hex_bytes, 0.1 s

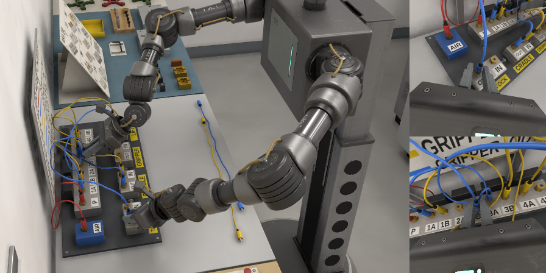R -355 1055 1351, -79 60 -14, -17 0 98, 12. L -189 1067 1082, -66 62 41, 53 0 85, 21. Base. Camera 1135, 1 59 81, 100 -1 0

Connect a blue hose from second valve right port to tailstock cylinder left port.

8227FF82A800800800FFB800800800800800800CDF800800800
